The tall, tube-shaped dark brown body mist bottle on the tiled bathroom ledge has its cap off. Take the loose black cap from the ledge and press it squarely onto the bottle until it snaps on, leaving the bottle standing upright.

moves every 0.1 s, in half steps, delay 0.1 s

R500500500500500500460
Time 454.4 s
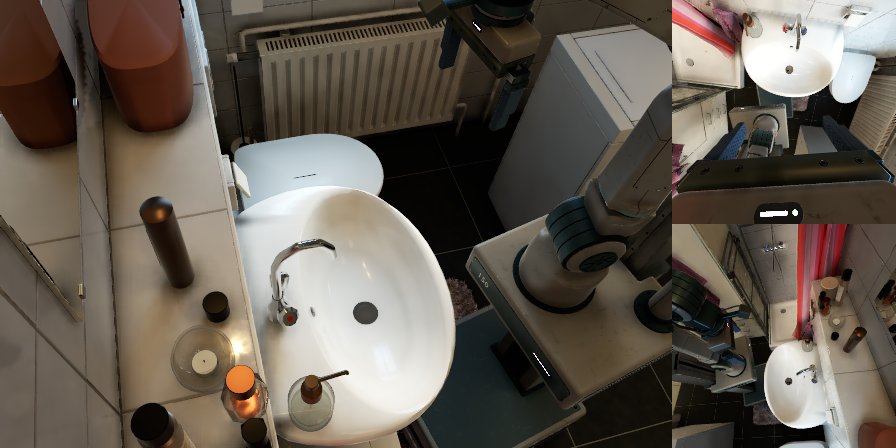C557 R550638391500600501456499590110e627622391

R490506496497500503460
R473516488496498507462
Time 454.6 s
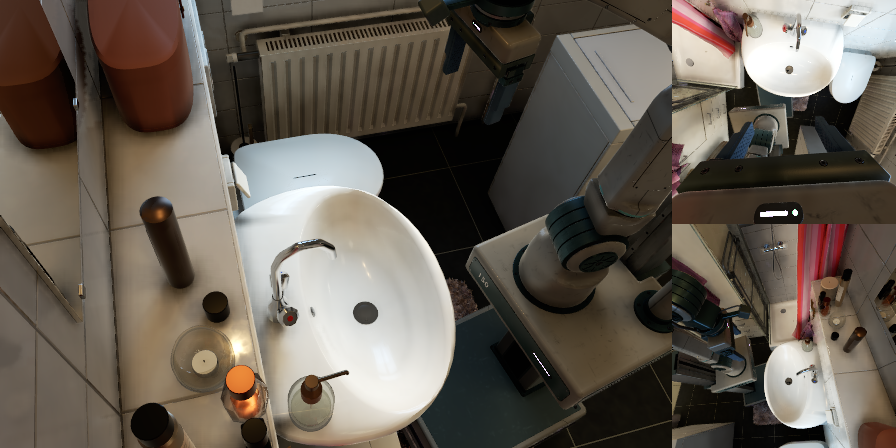C557 R550639391500600501456499590073e627622391

R447530478492496512500
R425542469488492516500
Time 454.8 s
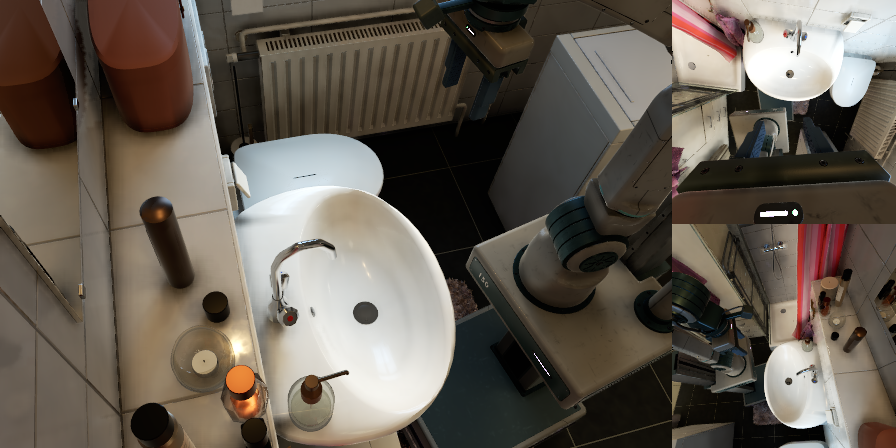C557 R547641390497600499456500590050e627622391

R410550462485492522500
R404554459484492523500
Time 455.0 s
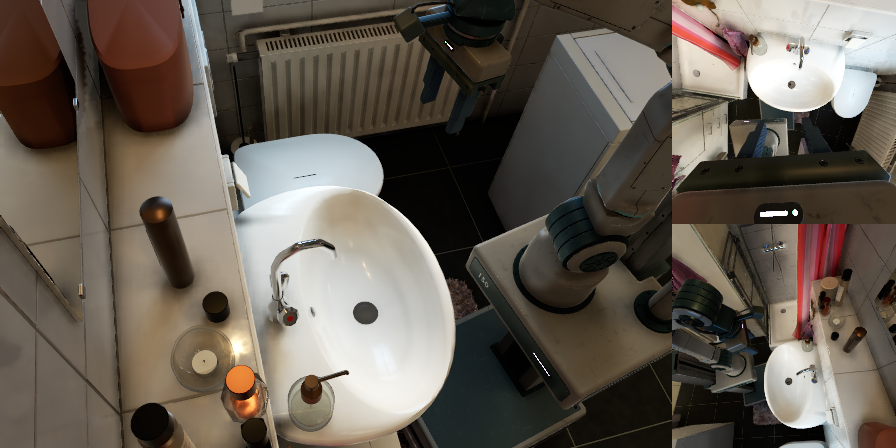C557 R539645386491599494453501588050e625622391

R402554458482490525500
R402554458482490525500
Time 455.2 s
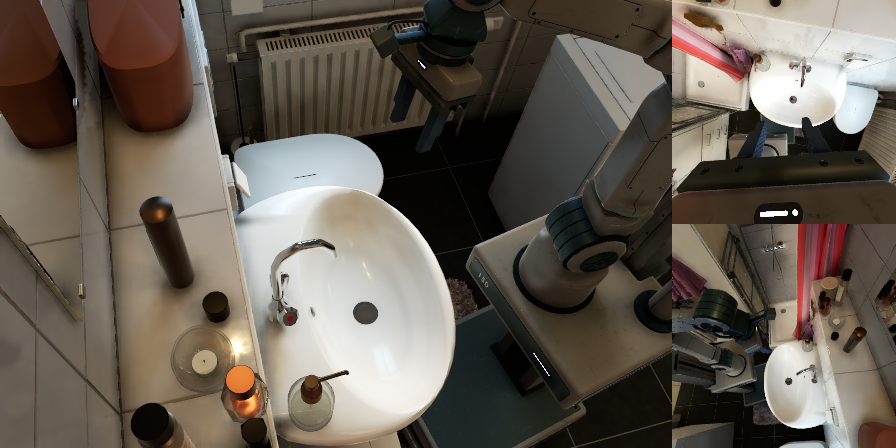C557 R529651382484598488451502587050e622622390

R402554458484490526500
R402554458484492526500
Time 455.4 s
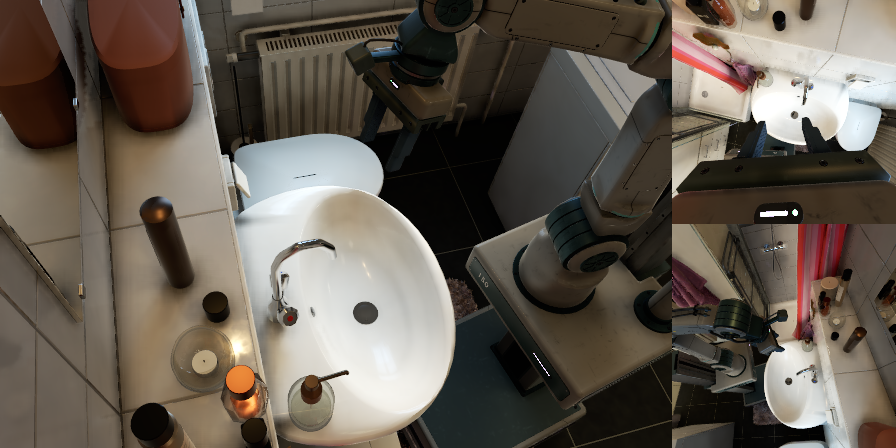C557 R519656378476595481447503585050e619622390

R401552457484492526500
R401554457482492525500
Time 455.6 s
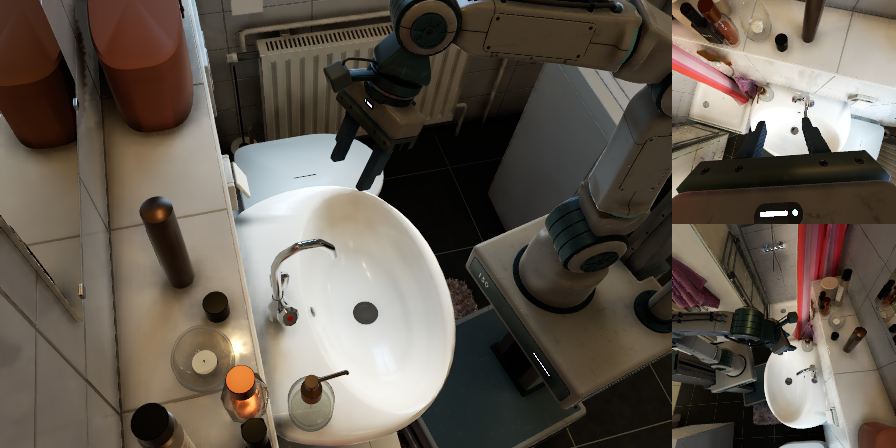C557 R509662374469592476445503583050e616622389

R405554455482490525500
R408556455483490527500
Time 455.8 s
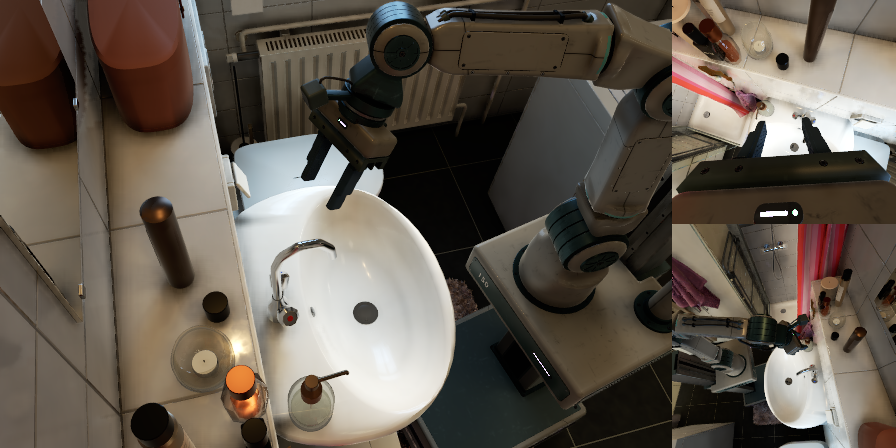C557 R500668369462587469442504581050e611623388

R412558451483490527500
R415560448483490527500
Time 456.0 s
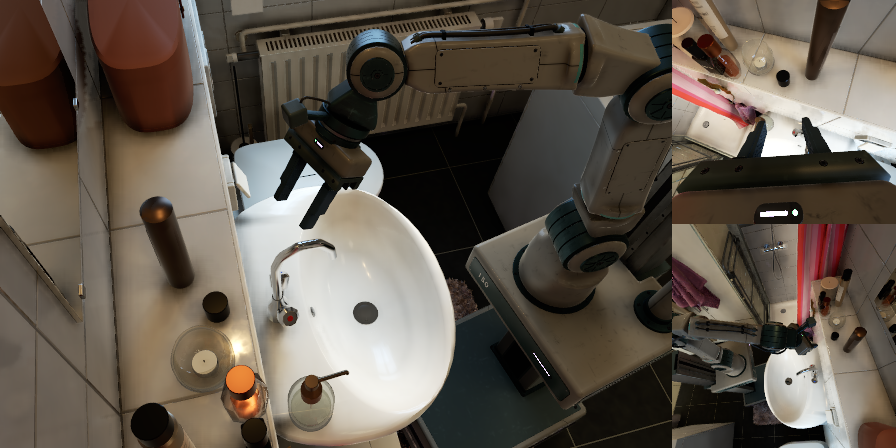C557 R491673365456582463438503579050e606623387

R420560445482492525500
R426560444482492525500
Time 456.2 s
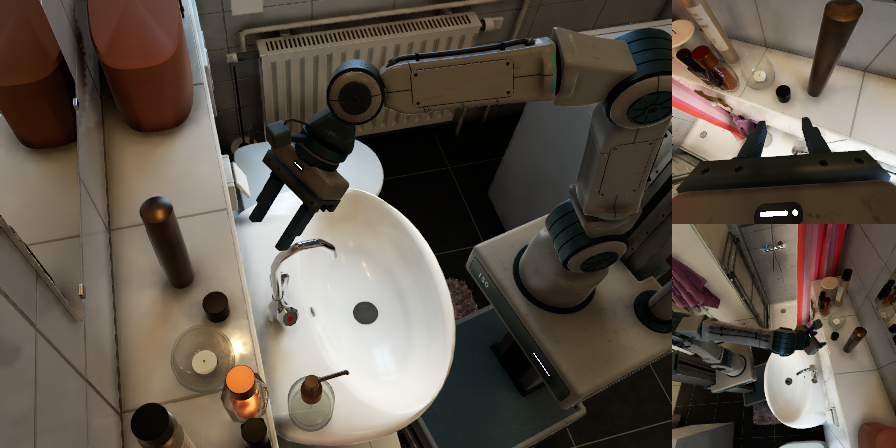C557 R482679359450575456436502576050e600624386

R442550451485492522500
R461536466491494516500
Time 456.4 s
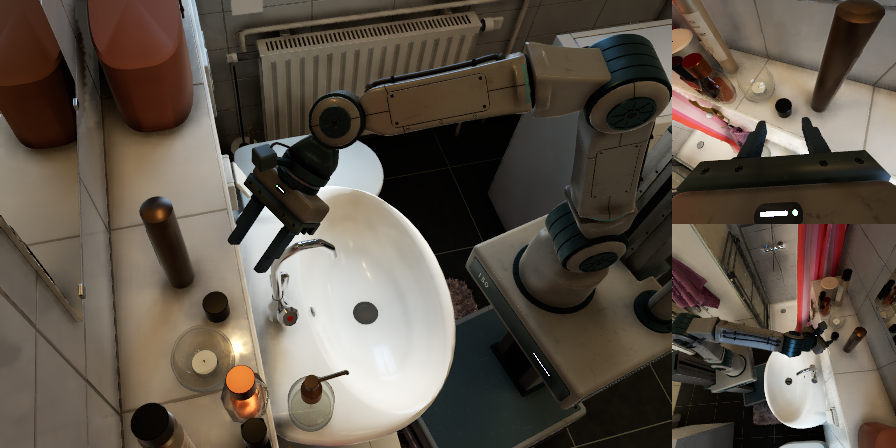C557 R475686354446568451433501575050e594626386

R478518480493496510500
R488508489
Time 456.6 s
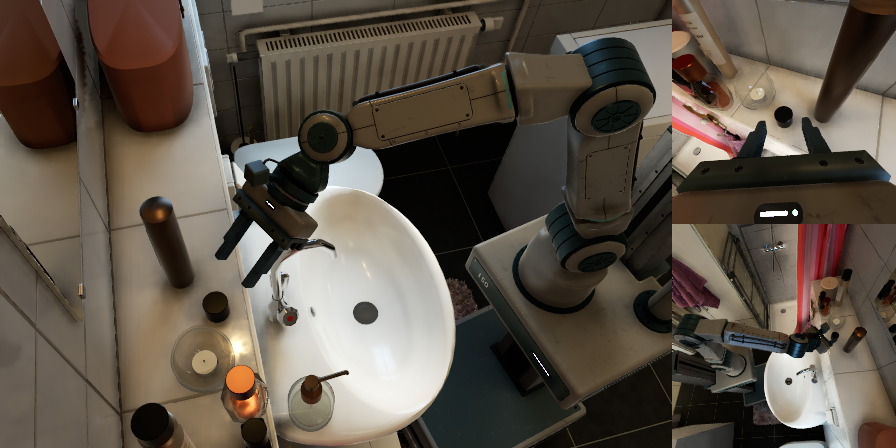C557 R472689351444564448432500573050e590627385

R496504496
hold
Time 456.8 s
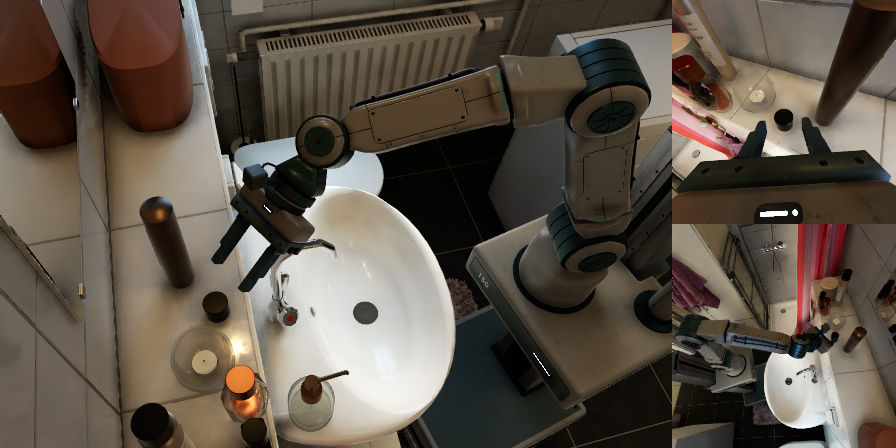C557 R471689350444563447432500573050e588628385

hold
hold
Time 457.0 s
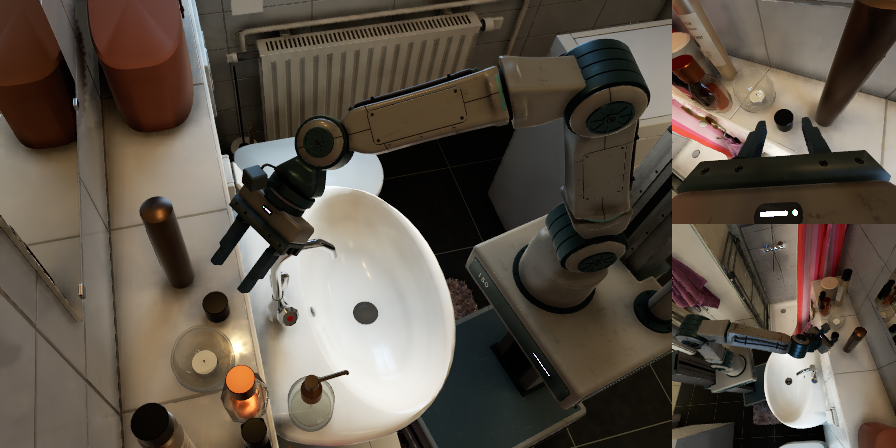C557 R471690350444563447432500573050e588628385

R499502499
R494512495
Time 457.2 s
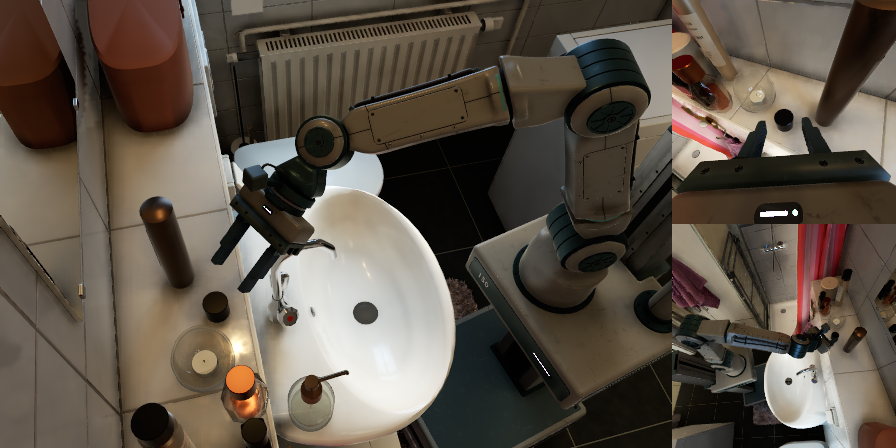C557 R471690350444563447432500573050e588628385

R490524488
R484538482
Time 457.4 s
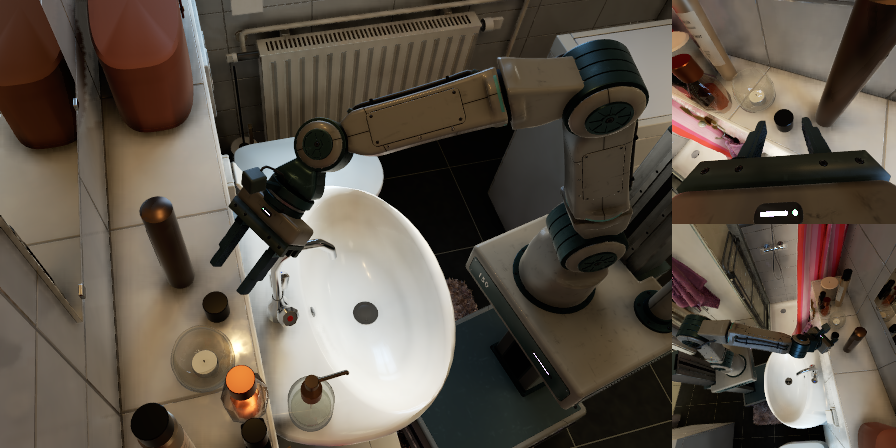C557 R470691349443563447432500573050e588628385

R479546478
R480542481
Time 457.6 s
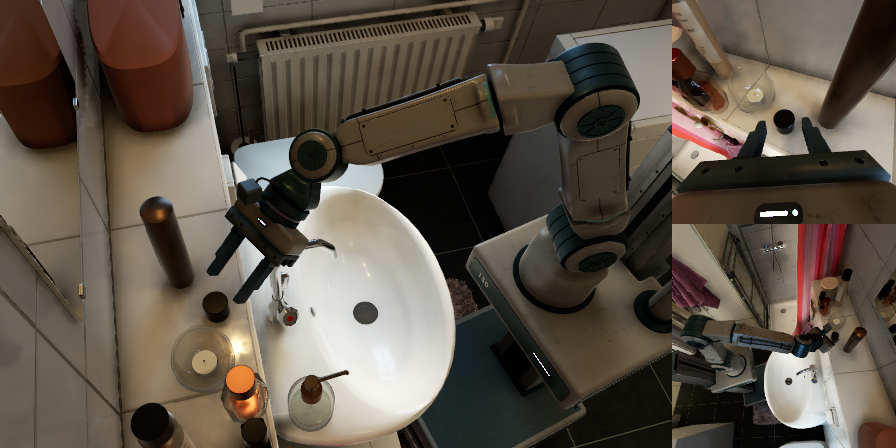C557 R468695347444563447431500573050e585629385

R485534484
R487526488
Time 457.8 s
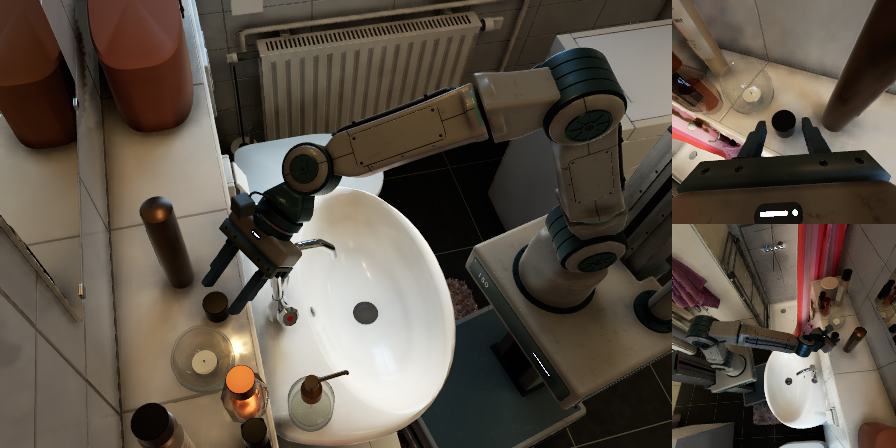C557 R466699345444563447431500573050e582631384

R490522490
R493514493
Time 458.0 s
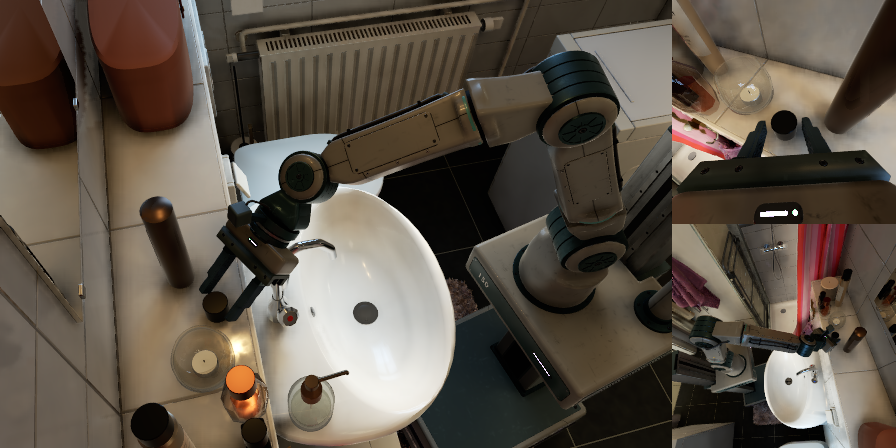C557 R465702344444563447431500573050e580632384

R497506497
hold
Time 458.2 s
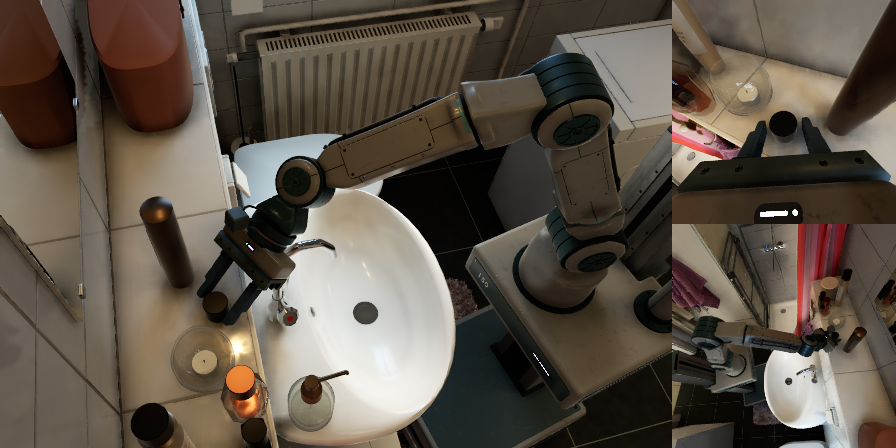C557 R465703343444563447432500573050e578632384

R500498500500500500481
hold
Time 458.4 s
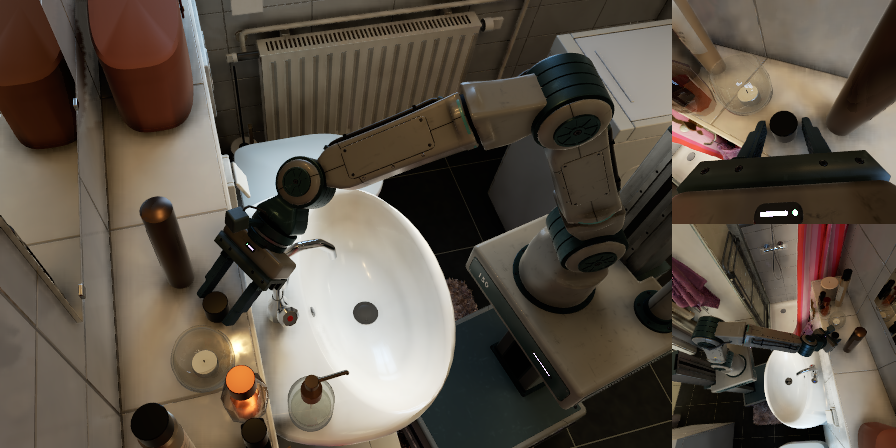C557 R465703343444563447432500573050e578632384

hold
R501500501
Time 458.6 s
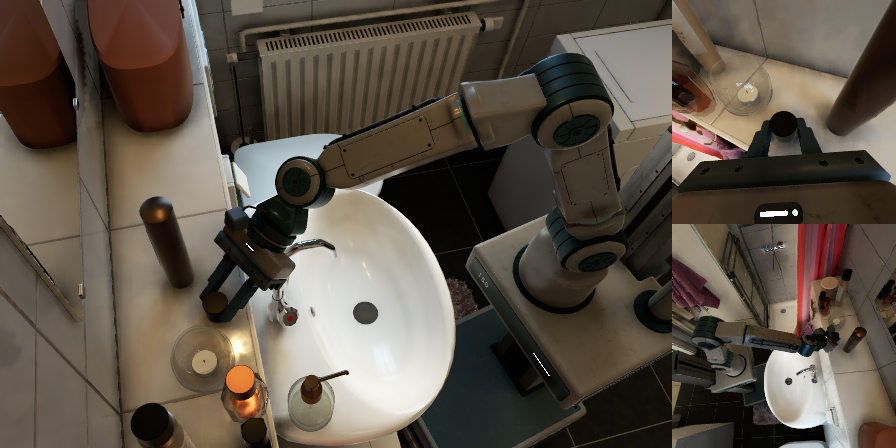C557 R465703343444563447431500573035e578632384

hold
R500500500499500501494
hold
R500500500500500500500
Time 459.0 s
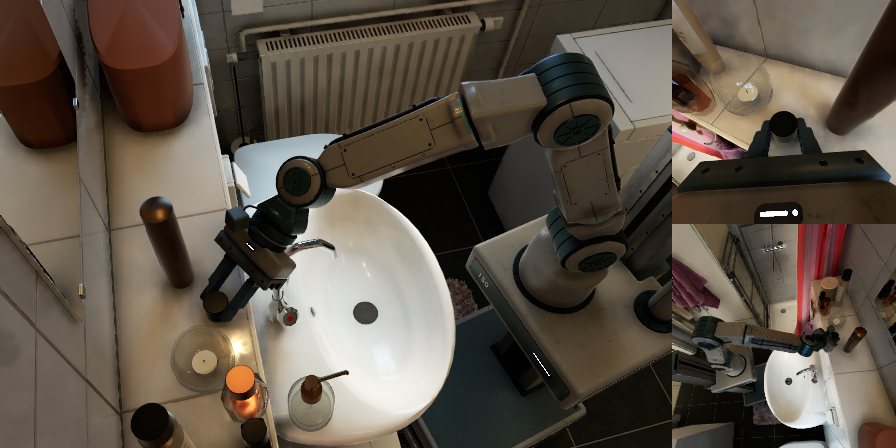C557 R465703343443563447432500573035e578632384

hold
hold
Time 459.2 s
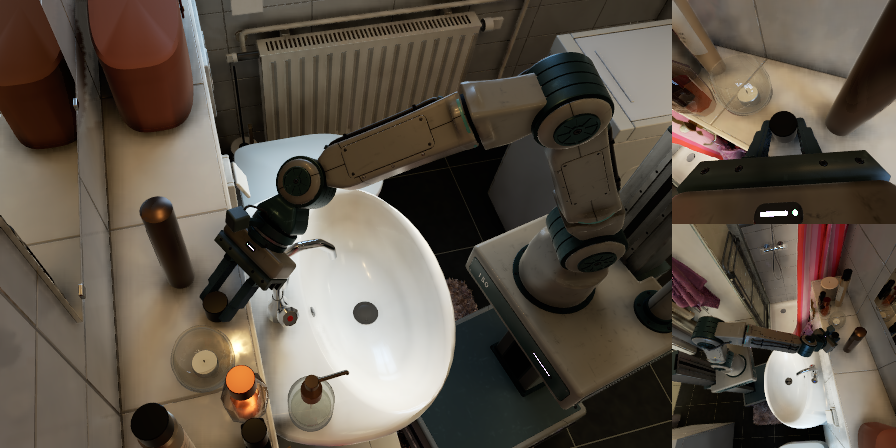C557 R465703343443563447432500573035e578632384

R501482501500504500500
R502462504500508500500
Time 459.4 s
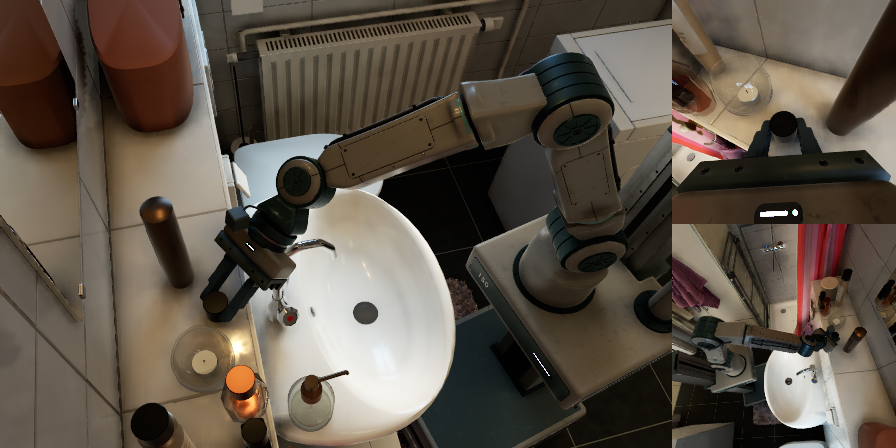C557 R465703343443563447432500573035e578632384

R504434507500516500500
R503416508500522500500
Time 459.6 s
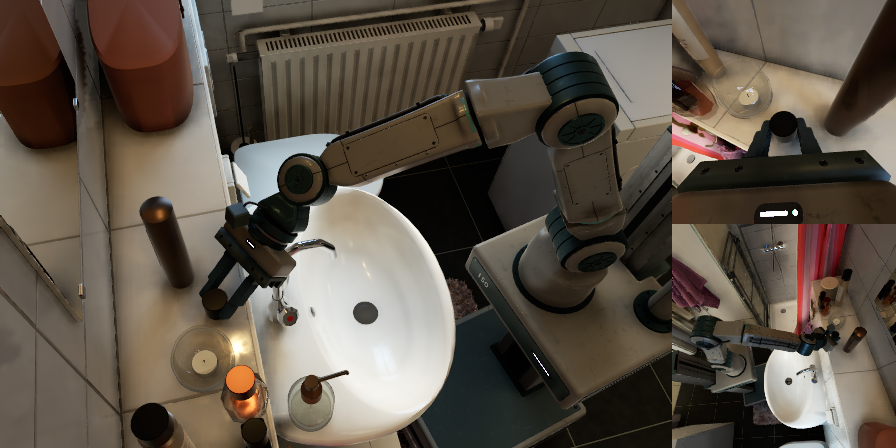C557 R465700344442563448433500575035e580631383

R503402508500526500500
R503398508500530500500
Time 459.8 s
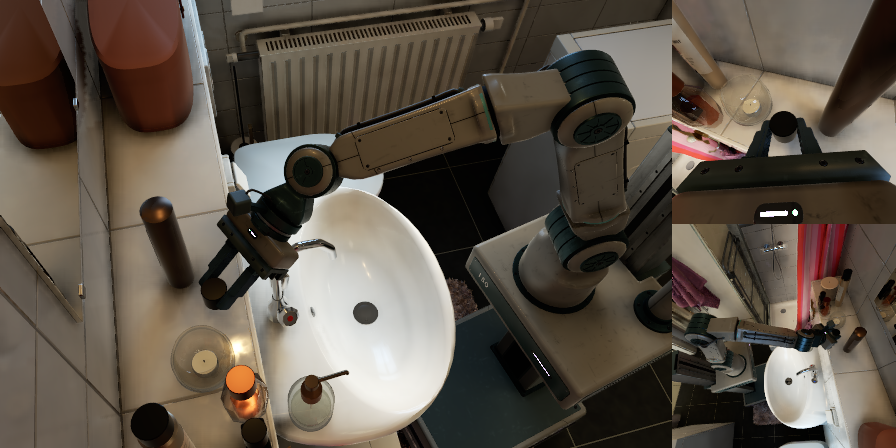C557 R465692344438563452439500579035e585629382

R500396508500534500500
R500396508500536500500
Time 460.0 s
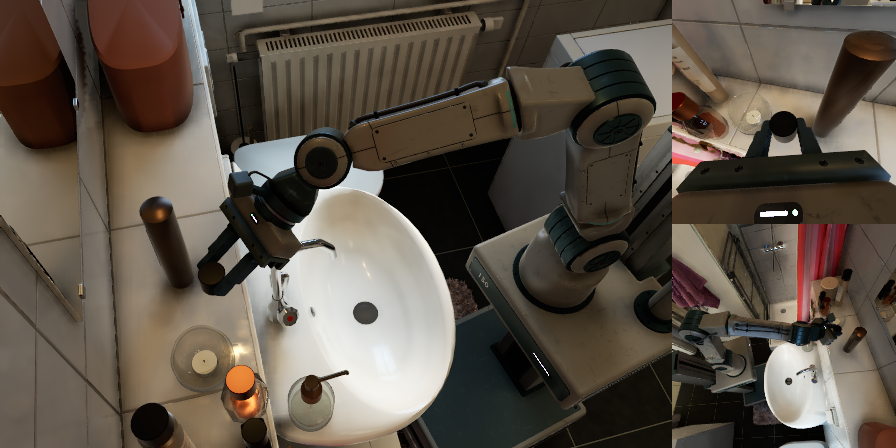C557 R465681345434563459447500585035e590628381

R495396511500536500500
R491398516500536500500
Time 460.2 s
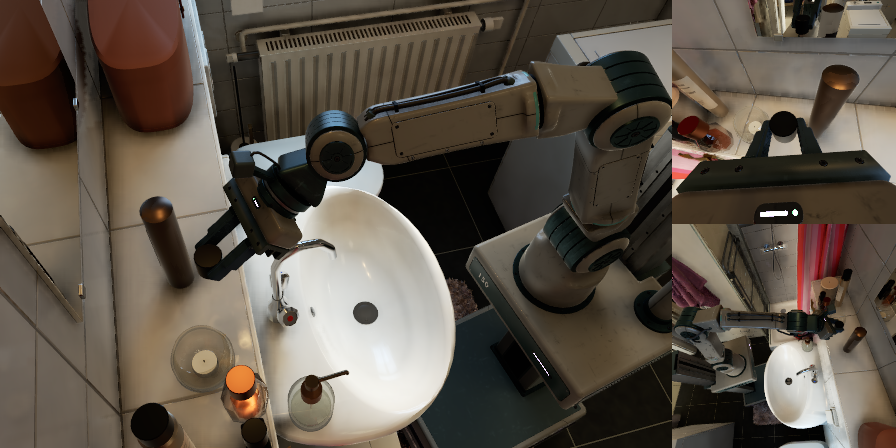C557 R465671346429563467458500591035e593627379

R473408526500534500500
R456424535500528500500
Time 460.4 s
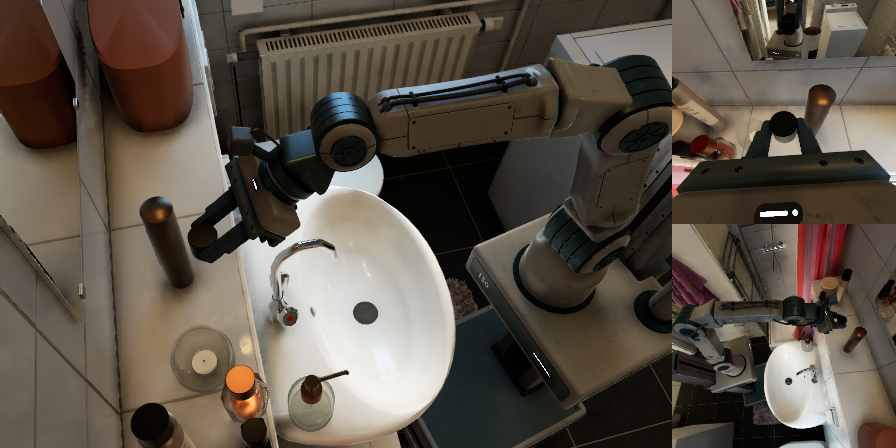C557 R464660348426563476469500595035e594627377

R441456543500516500500
R436486545500506500500
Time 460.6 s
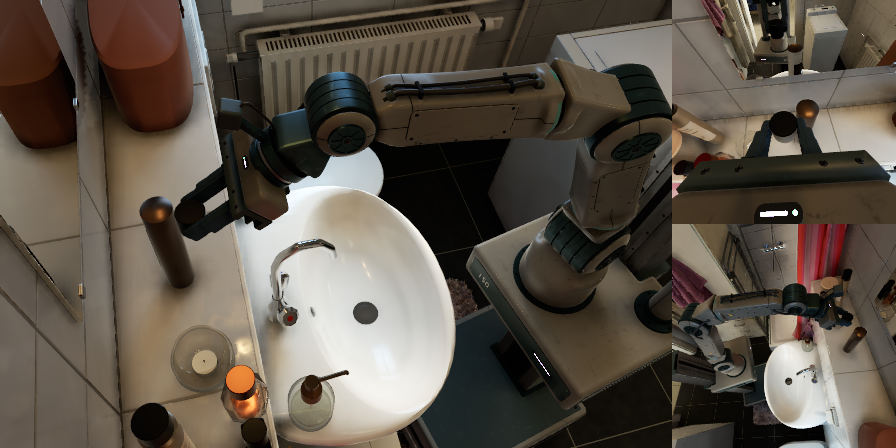C557 R460651351424563484480500598035e591628374

R450506536
R470512521
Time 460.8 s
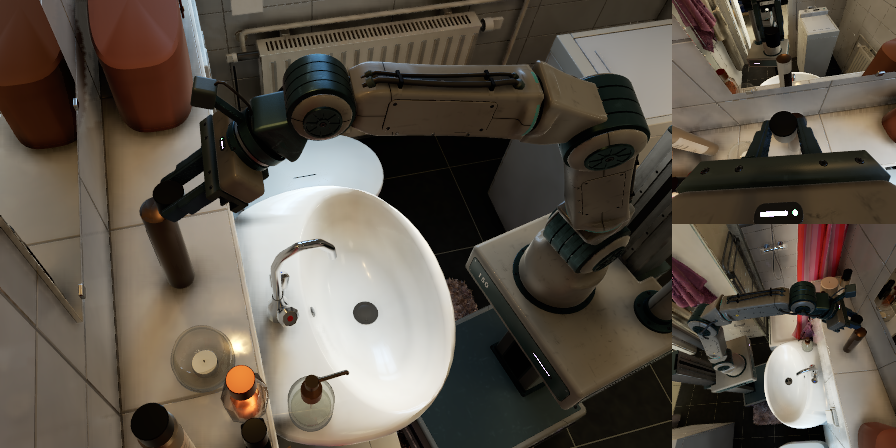C557 R454649356424563486482500598035e584631373

R486508509
R494504503
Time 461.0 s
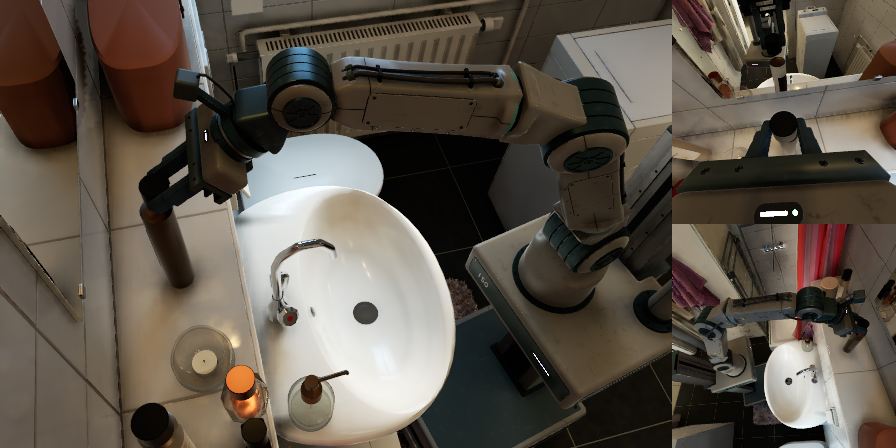C557 R450651358424563486482500598035e581632373

hold
hold
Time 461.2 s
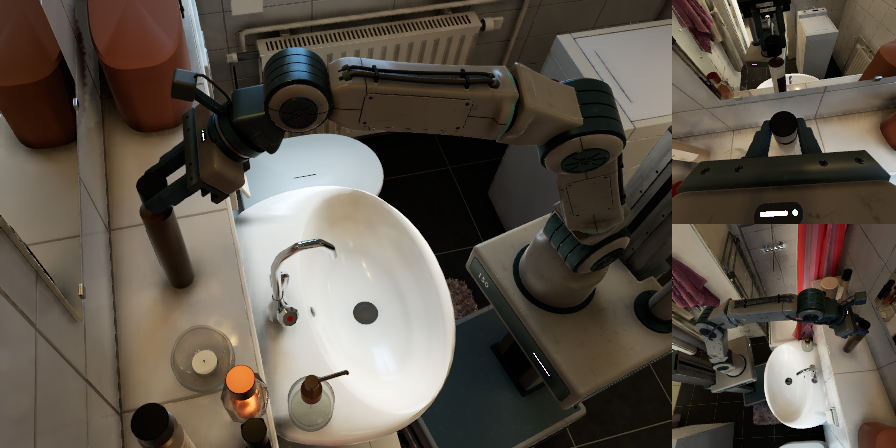C557 R449651359423563486482500598035e580633373

hold
R497506500
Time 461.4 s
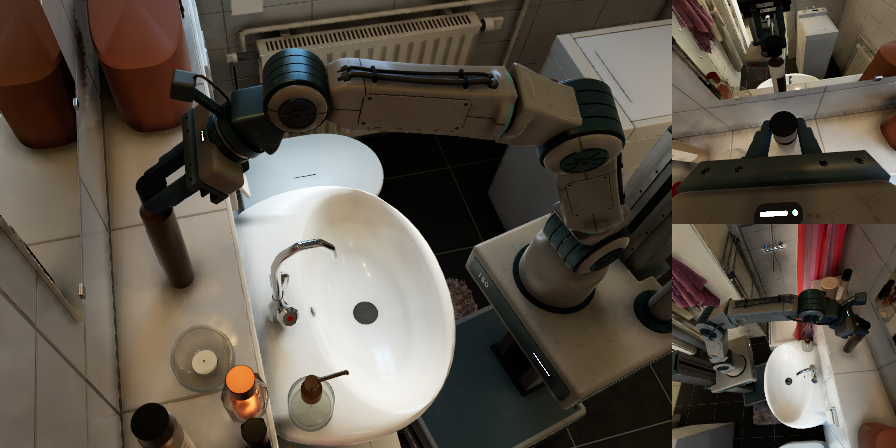C557 R449651359423563486482500598035e580633373

R493514499
R493516499
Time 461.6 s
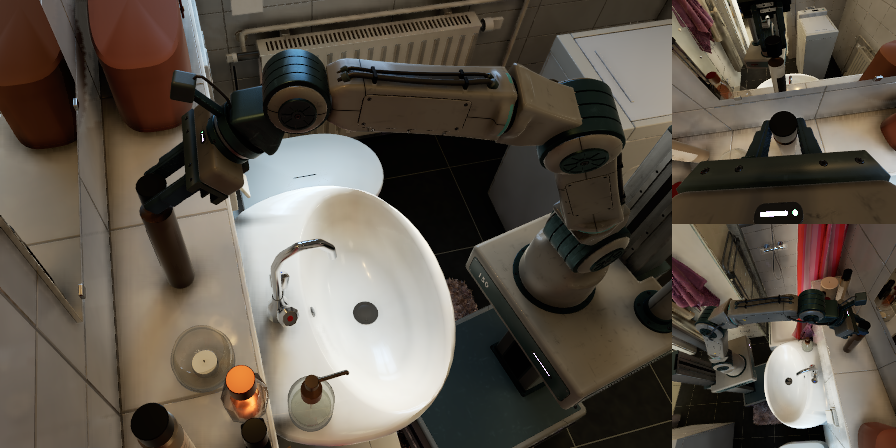C557 R449652359423563486482500598035e580633373

R496516499
R500514500
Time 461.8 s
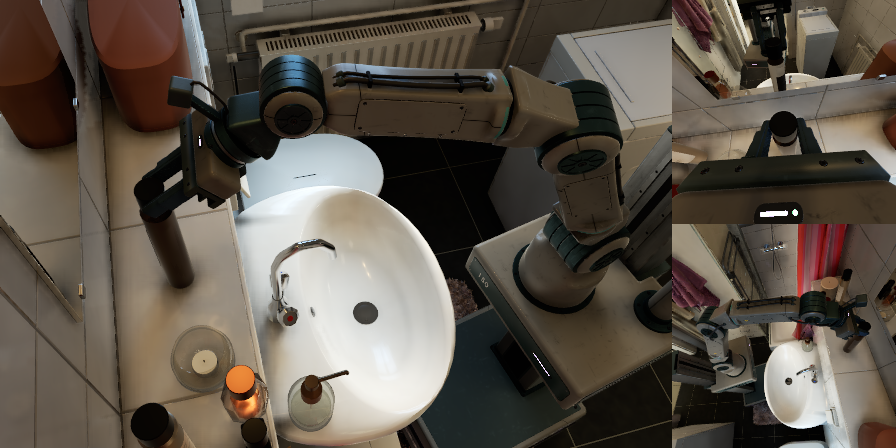C557 R448654358423563486482500598035e579633373

R499514499
R499516499500500497500
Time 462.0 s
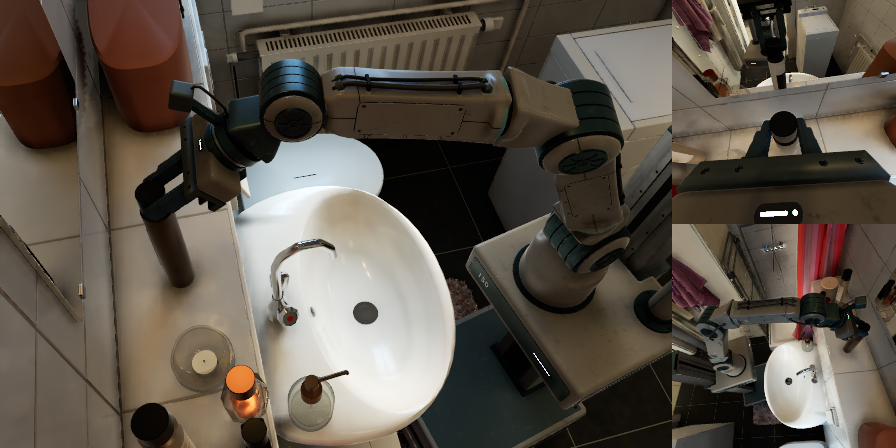C557 R448655358423563486482500598035e579633373

R496524499501500493500
R491536497501500490500
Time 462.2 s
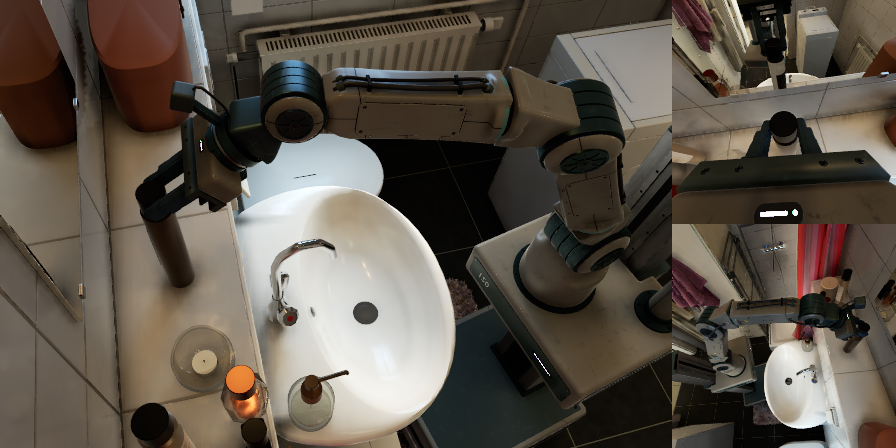C557 R448655358423563486482500598035e580633373

R490548496502500489500
R489558495502500486500
